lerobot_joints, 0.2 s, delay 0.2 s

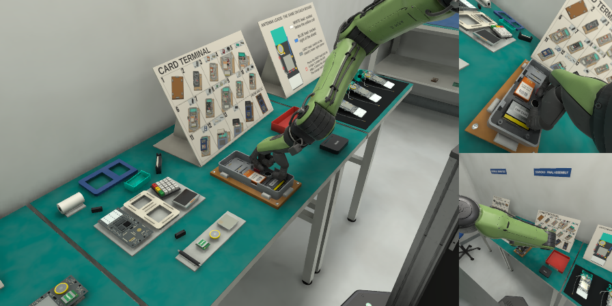R joints -42 49 116 -77 112, 220 -451 839, 0 0 -100, 19 -98 0, 15, tips 17 25 106, 17 68 107, 7 44 74, -10 40 66. Torso joints 809. Base. Camera 797 67 1443, -53 -63 -57, -76 65 0
{"j1.pos": -42.0, "j2.pos": 48.8, "j3.pos": 115.8, "j4.pos": -77.2, "j5.pos": 111.7, "grip.pos": 16, "thumb_x.pos": 17.3, "thumb_y.pos": 25.4, "thumb_z.pos": 106.0, "index_x.pos": 17.3, "index_y.pos": 67.6, "index_z.pos": 107.0, "middle_x.pos": 6.6, "middle_y.pos": 43.8, "middle_z.pos": 73.9, "ring_x.pos": -9.8, "ring_y.pos": 40.4, "ring_z.pos": 65.9, "t1.pos": 809.0, "forward.pos": 0.0, "left.pos": 0.0, "turn_left.pos": 0.0}

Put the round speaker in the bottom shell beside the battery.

{"j1.pos": -42.0, "j2.pos": 48.7, "j3.pos": 115.6, "j4.pos": -77.0, "j5.pos": 111.7, "grip.pos": 18, "thumb_x.pos": 17.2, "thumb_y.pos": 24.9, "thumb_z.pos": 105.9, "index_x.pos": 16.2, "index_y.pos": 71.6, "index_z.pos": 109.1, "middle_x.pos": 6.6, "middle_y.pos": 43.9, "middle_z.pos": 73.7, "ring_x.pos": -9.8, "ring_y.pos": 40.2, "ring_z.pos": 65.6, "t1.pos": 818.3, "forward.pos": 0.1, "left.pos": 0.0, "turn_left.pos": 0.0}
